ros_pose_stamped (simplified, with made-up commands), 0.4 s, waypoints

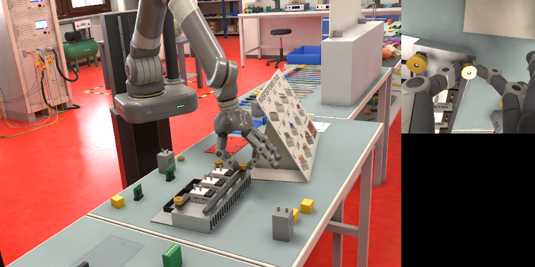R 592 113 77, 10 13 -99, 62 77 16, 18, tips 0 -21 174, 30 102 173, 0 21 177, -30 103 173. Base. Camera 1642 -448 606, -87 36 -34, 41 91 -8
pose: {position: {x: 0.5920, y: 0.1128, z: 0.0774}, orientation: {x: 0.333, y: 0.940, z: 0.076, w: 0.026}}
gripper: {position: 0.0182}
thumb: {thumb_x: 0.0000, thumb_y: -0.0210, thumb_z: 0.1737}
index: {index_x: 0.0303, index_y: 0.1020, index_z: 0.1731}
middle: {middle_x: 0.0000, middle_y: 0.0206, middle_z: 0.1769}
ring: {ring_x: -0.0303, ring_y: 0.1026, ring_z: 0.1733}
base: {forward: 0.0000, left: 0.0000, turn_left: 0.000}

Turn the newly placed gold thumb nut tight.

pose: {position: {x: 0.5923, y: 0.1128, z: 0.0778}, orientation: {x: 0.420, y: 0.904, z: 0.073, w: 0.033}}
gripper: {position: 0.0035}
thumb: {thumb_x: 0.0000, thumb_y: 0.0064, thumb_z: 0.1602}
index: {index_x: 0.0303, index_y: 0.0960, index_z: 0.1758}
middle: {middle_x: 0.0000, middle_y: -0.0232, middle_z: 0.1517}
ring: {ring_x: -0.0303, ring_y: 0.1017, ring_z: 0.1738}
